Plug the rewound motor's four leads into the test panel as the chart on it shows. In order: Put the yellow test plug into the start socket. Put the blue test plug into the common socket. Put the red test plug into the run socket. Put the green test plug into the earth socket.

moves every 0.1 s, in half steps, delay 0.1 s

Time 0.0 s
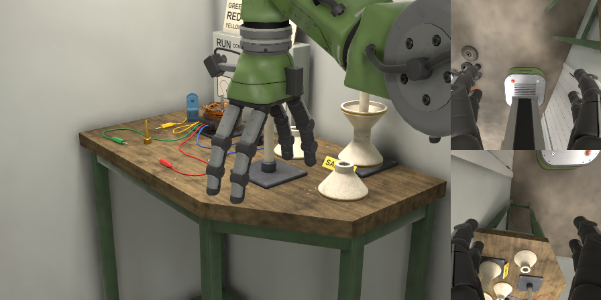C520 R589571464500600500434500425126t518426647i518574647m482574647r482426647e621524396 L509571422500600500566500575126t518574647i518426647m482426647r482574647e541523353

R500498498 L500498498
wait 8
L498500494t500499500i500501500m500501500r500499500
L485500475t500494500i500506500m500506500r500494500
L470498454t500488500i500512500m500512500r500488500
L456498432t500488500i500512500m500512500r500488500
L442498417t500491500i500511500m500511500r500489500
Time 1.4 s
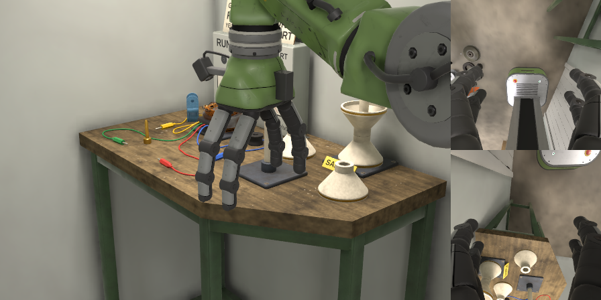C520 R589571464500600500434500425126t518426647i518574647m482574647r482426647e621524396 L503571413500600500566500575111t518563647i518437647m482437647r482563647e540525347

L436500413t500494500i500511500m500511500r500489500
L436500413t500495500i500511500m500511500r500489500
L438500413t500495500i500511500m500511500r500489500
L438500413t500494500i500511498m500511498r500489498
L438500413500500502500t500493500i500511494m500511494r500489494
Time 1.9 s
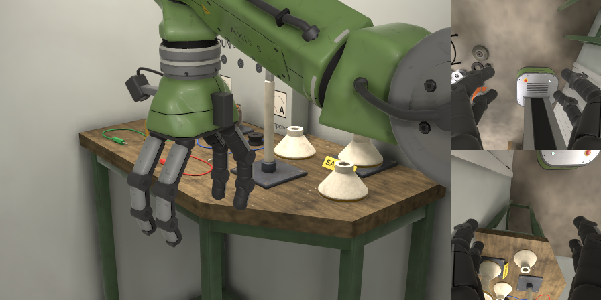C520 R589571464500600500434500425126t518426647i518574647m482574647r482426647e621524396 L487571392501600501566499575089t518555647i518451647m482451647r482549647e538526337

L442498417t500492500i500512489m500512489r500488489
L452498429t500491499i500513486m500513486r500487486
L465498448t500491495i500511489m500511489r500489489
L481500471t500491492i500510494m500511494r500489494
Lt500491489i500510498m500510498r500490498
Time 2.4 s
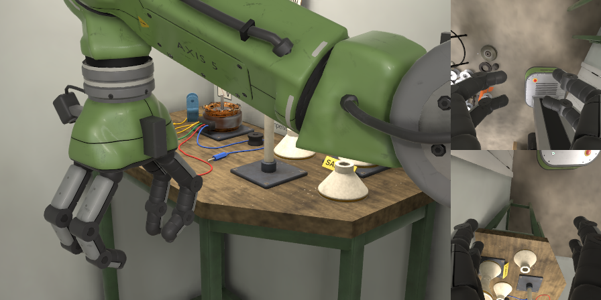C520 R589571464500600500434500425126t518426647i518574647m482574647r482426647e621524396 L474571373500600501566499575054t518540643i518471631m482471631r482529631e535525329

Lt500488488i500506499m500506499r500494499
Lt500490491i500506499m500506499r500494499
Lt500491495i500504500m500504500r500496500
Lt500493498m500503500r500497500
Lt500493500
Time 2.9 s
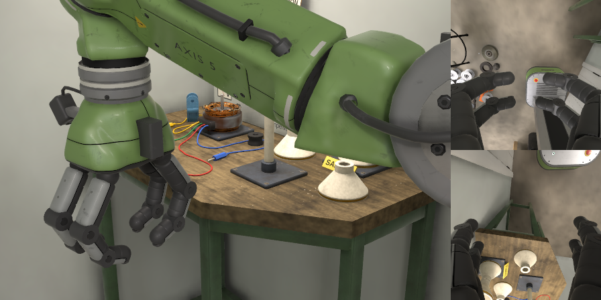C520 R589571464500600500434500425126t518426647i518574647m482574647r482426647e621524396 L474571374500600501566500575030t518526631i518479631m482480631r482520631e535525329

L502498498
Lt500501500m500501500r500499500
Lt500499499i500505498m500505498r500495498
Lt500499500i500500499m500500501r500500501
Lt500497499i500503499m500503499r500497499
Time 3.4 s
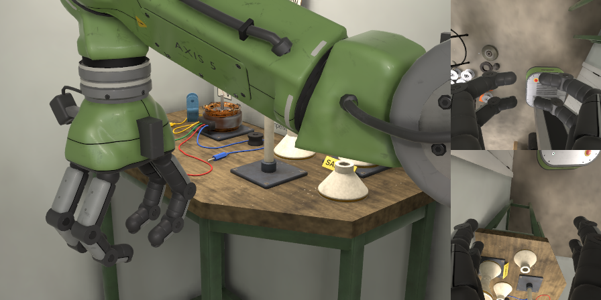C520 R589571464500600500434500425126t518426647i518574647m482574647r482426647e621524396 L474571374500600501566500575023t518522630i518482630m482483630r482517630e535525329

Lt500498501i500498501m500498501r500502501 B501501498
Lt500499500m500498500r500502500 B505505493
B510510486
B515516478
B520521470
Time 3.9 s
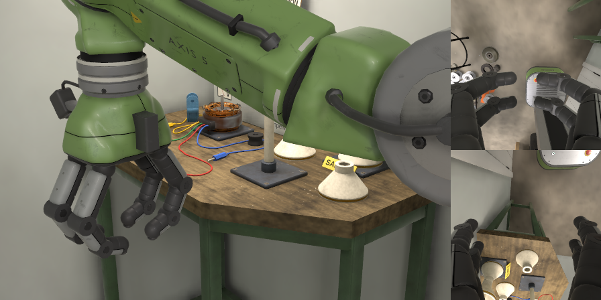C520 R589571464500600500431500427126t518426647i518574647m482574647r482426647e620524396 L472571377499600500568500573023t518520630i518481631m482480631r482520630e532525331

B525525463
B530529457
B535534451
B538537445
B542540440
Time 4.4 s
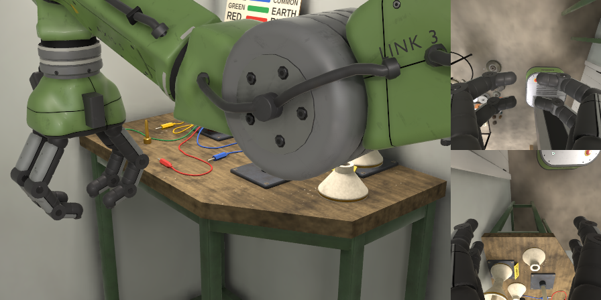C520 R588571465500600500421500439126t518426647i518574647m482574647r482426647e608524393 L458571398500600501579500561023t518520630i518481631m482480631r482520631e512525341

B545543436
B547545433
B549546430
B551548428
B552549427
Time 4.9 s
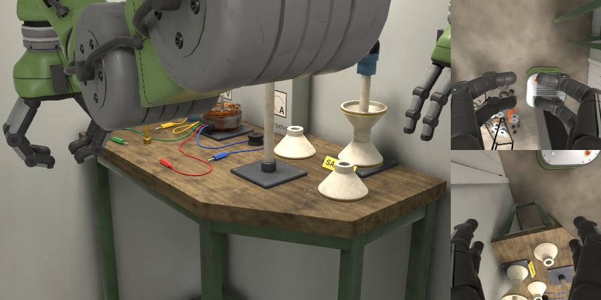C520 R586571468500600500407500464126t518426647i518574647m482574647r482426647e583524393 L442571440500600501593500537023t518520630i518481631m482480631r482520631e477525373

B552548427
B552548427
B551548428
B550546430
B547544433
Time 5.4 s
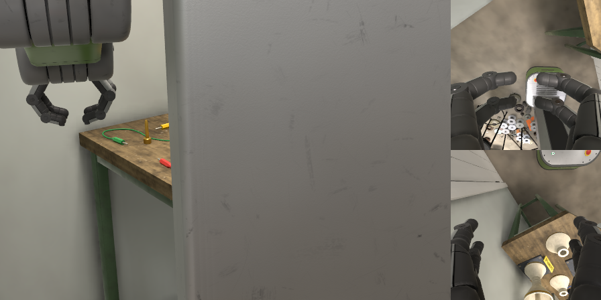C520 R584571471500600500400500491126t518426647i518574647m482574647r482426647e562524399 L439571483500600500600500510023t518520630i518481631m482480631r482520631e454525409

B544542436
B541540441
B538537446
B534533452
B529528458
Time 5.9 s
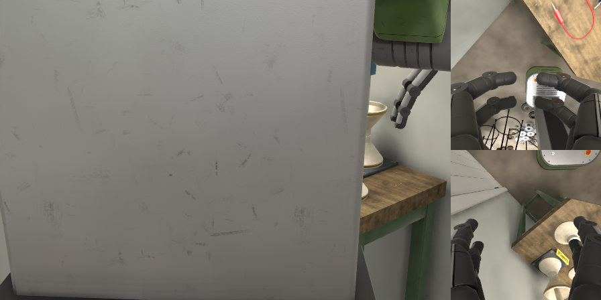C520 R584571474500600500401500512126t518426647i518574647m482574647r482426647e547524408 L445571517500600500599500488023t518520630i518481631m482480631r482520631e443525441

B525524464
B520520471
B514515478
B509510486
L500496494 B504505493
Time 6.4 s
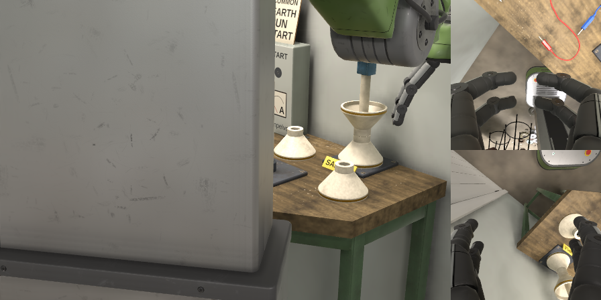C520 R585571475500600500402500522126t518426647i518574647m482574647r482426647e541524413 L450571532500600500598500478023t518520630i518481631m482480631r482520631e441525455

B501504494
B501510486
B503519474
B505528461
B507536451
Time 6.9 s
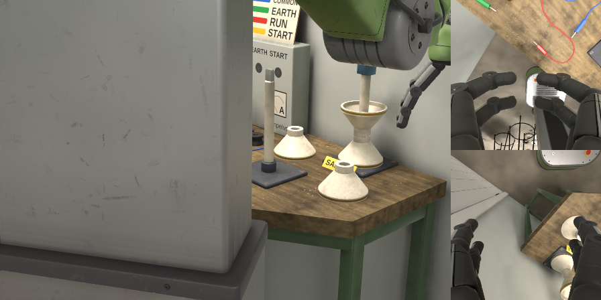C520 R585571469500600500405499530126t518426647i518574647m482574647r482426647e535524412 L455571536500600501596500471023t518520630i518481631m482480631r482520631e439525463

B508543442
R494498500 B509548434
B510551429
B511553426
B511554424
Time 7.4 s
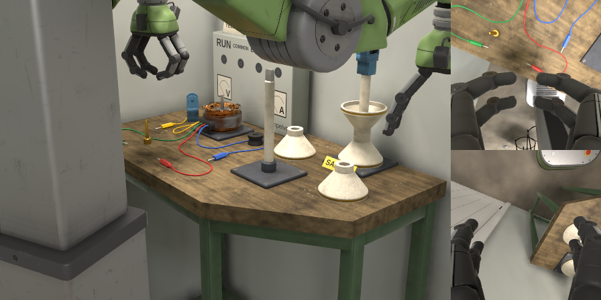C520 R576571456500600500414500550126t518426647i518574647m482574647r482426647e519524410 L465571550501600500587500450023t518520630i518481631m482480631r482520631e434525479

B511554424
B511552426
B510549431
B509544438
B507539447
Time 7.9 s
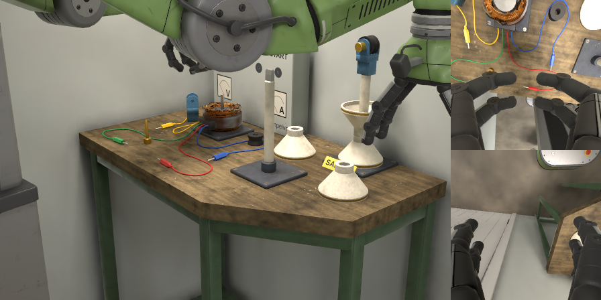C520 R564571441500600500431500572126t518426647i518574647m482574647r482426647e496524413 L483571563501600500570500428023t518520630i518481631m482480631r482520631e434525503

B506532456
B504523467
B502515479
B501507491
hold
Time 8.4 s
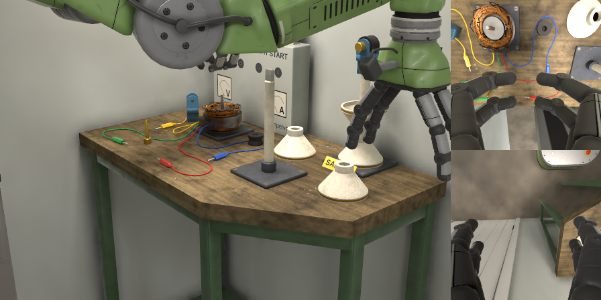C520 R557571436500600500441500581126t518426647i518574647m482574647r482426647e483524418 L492571567501600500560500420023t518520630i518481631m482480631r482520631e436525516

hold
hold
hold
hold
L485516517
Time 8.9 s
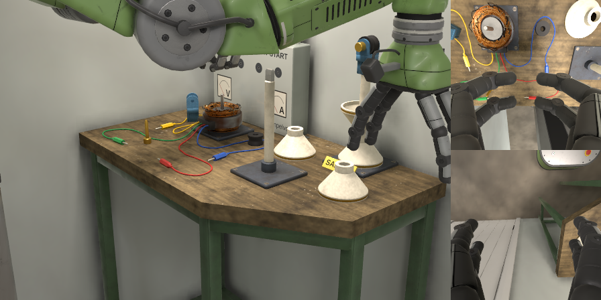C520 R557571435500600500441500581126t518426647i518574647m482574647r482426647e483524418 L492571566500600500560500420023t518520630i518481631m482480631r482520631e436525516

L472534535
L459550552500498500500
L449558563500496500500
L443560565500494500500
L440560567502494500500
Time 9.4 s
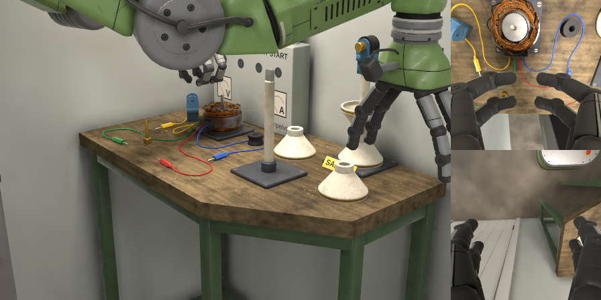C520 R557571435500600500441500581126t518426647i518574647m482574647r482426647e483524418 L483583579500600499561499421023t518520630i518481631m482480631r482520631e434529519

L440560569502494500500
L444560571502494498500
L452560574502494500500
L462560572502496500500
L477556553502498500500
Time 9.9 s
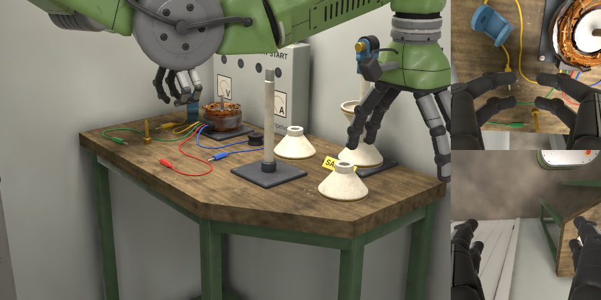C520 R557571435500600500441500581126t518426647i518574647m482574647r482426647e483524418 L468602601500600499566499425023t518520630i518481631m482480631r482520631e433531533

L489550527
L495528510
hold
hold
L500498498
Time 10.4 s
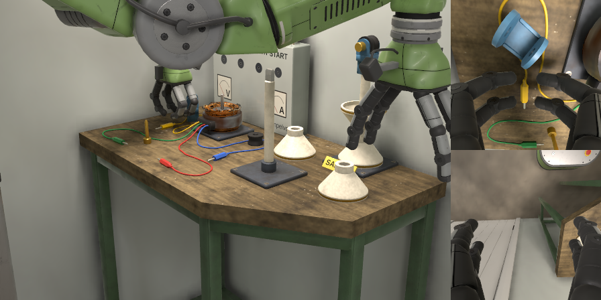C520 R557571435500600500441500581126t518426647i518574647m482574647r482426647e483524418 L466609605500600499566500425023t518520630i518481631m482480631r482520631e433531537

hold
L500500500t500498500i500502500m500503500r500497500
L498508502500498500500t500497499i500504498m500504498r500496498
L498518504500496500500t500498500i500502500m500502500r500498500
L498524502t500497499i500504498m500504498r500496498
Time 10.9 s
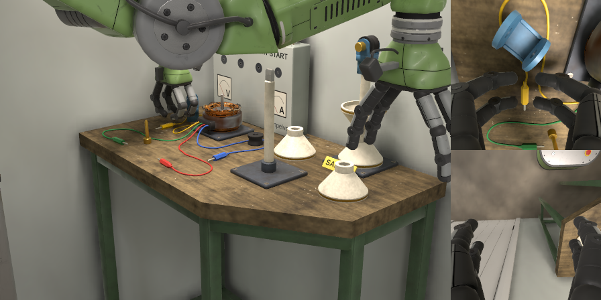C520 R557571436500600500441500581126t518426647i518574647m482574647r482426647e483524418 L466611605500600499567500426018t518518630i518483630m482483630r482517630e434531538

L498524500502498500500t500494497i500508496m500508496r500492496
L498520498t500500499i500502500m500501500r500499500
L498516498t500502501i500497502m500497502r500503502
Lm500495503r500505503
Lt500502502
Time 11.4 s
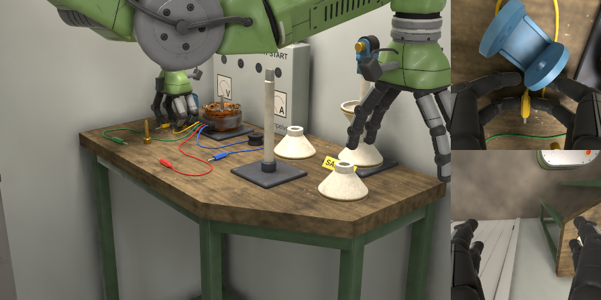C520 R557571435500600500441500581126t518426647i518574647m482574647r482426647e483524418 L466616606500600500568500427016t518516629i518485630m482484630r482515629e434531539

L498502498i500497501m500498501
Lr500502501
Lt500497501i500502501m500501501r500499501
Lt500495501i500504501m500504501r500496501
hold
Lt500496500i500505500m500505500r500495500
Lt500497500i500505500m500505500r500495500
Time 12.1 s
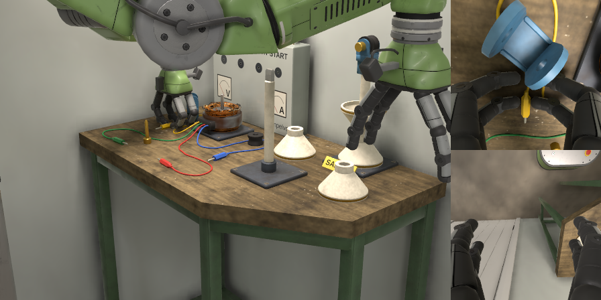C520 R557571435500600500441500581126t518426647i518574647m482574647r482426647e483524418 L466615606500600500568500426010t518513631i518486631m482486631r482513630e434531539

Lt500497500i500505500m500501500r500500501
Lt500497500i500505500r500501500
Lt500496500i500505500m500499500
Lt500496500i500505500
Lt500496500i500505500
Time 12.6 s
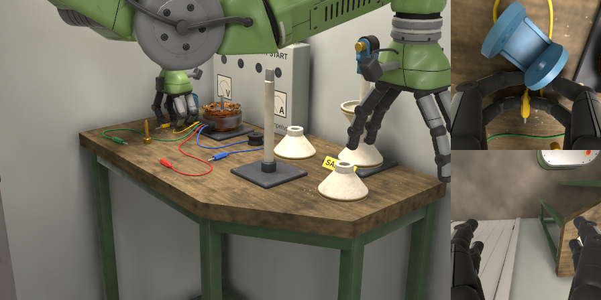C520 R557571435500600500441500581126t518426647i518574647m482574647r482426647e483524418 L466615606500600500568500426000t518509631i518493631m482487630r482513630e434531539

Lt500496500i500505500
Lt500501500i500506500
Lt500496496i500508495m500507496r500493497
L498506496t500487490i500520485m500520488r500481488
Lt500483487i500523480m500524483r500477484
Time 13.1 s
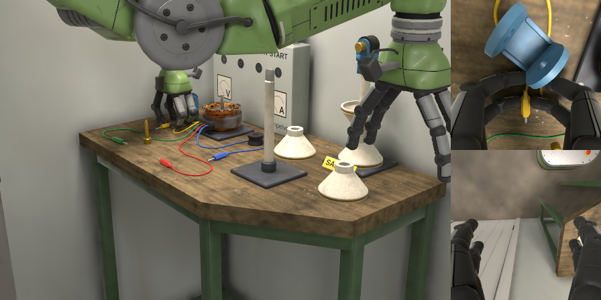C520 R557571435500600500441500581126t518426647i518574647m482574647r482426647e483524418 L466615606500600501568500427000t518509631i518495632m482487630r482513630e434531539

Lt500486490i500520484m500519488r500481488
L498504496t500487491i500519486m500517490r500484491
L498502496r500483490
L496496496t500486490i500520484m500518489r500482489
L488486499500508500500i500521484m500519489
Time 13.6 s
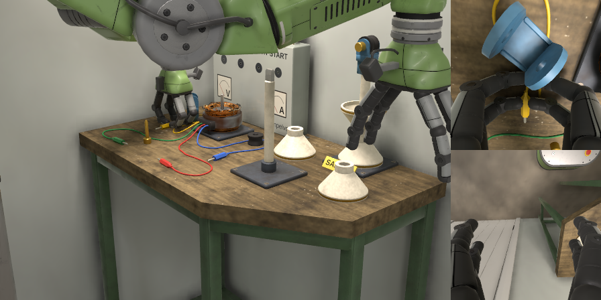C520 R557571435500600500441500581126t518426647i518574647m482574647r482426647e483524418 L466615606500600500568500427000t518508631i518495631m482489629r482511629e434531539

L482474503500516500500t500485489i500522483m500520487r500481488
L476464505500520500500r500480487
L476462505500520500500t500484488i500523481m500521485r500479486
L484476501500514500500i500524481m500522485r500478485
Lt500483487i500524480
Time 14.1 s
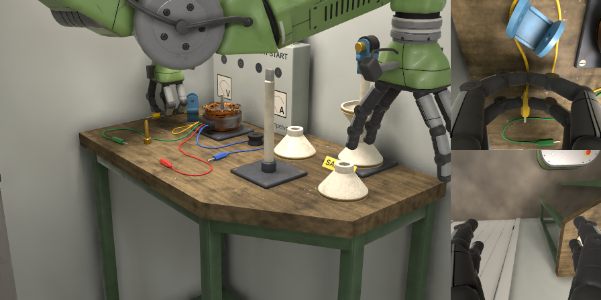C520 R557571435500600500441500581126t518426647i518574647m482574647r482426647e483524418 L461608607500600500555500417000t518507631i518495631m482489629r482511629e431531537

Li500525479m500523484r500477484
L500498500m500524483r500477483
Lt500482486i500526478m500525482r500476483
Li500527477r500475482
L498496498t500481485i500527476m500526481r500475481
